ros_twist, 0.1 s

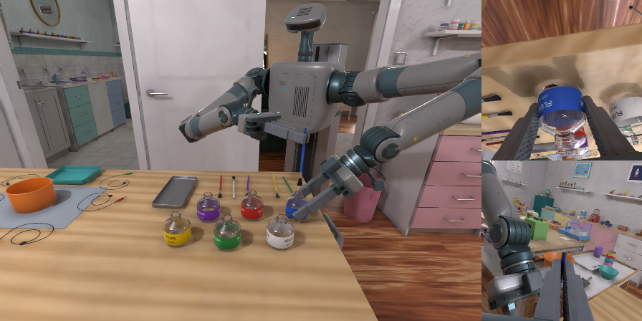R 572 282 995, 9 99 -7, 99 -9 7, 5. L 585 294 805, 45 -55 -70, 77 64 0, 59. Camera 1106 540 1168, -70 -60 -38, -65 76 1

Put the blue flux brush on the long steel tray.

right_twist: {linear: {x: 0.000, y: 0.000, z: 0.000}, angular: {x: 0.00, y: 0.00, z: 0.00}}
right_gripper: {position: 0.004}
left_twist: {linear: {x: 0.000, y: 0.000, z: 0.000}, angular: {x: 0.00, y: 0.00, z: 0.00}}
left_gripper: {position: 0.054}
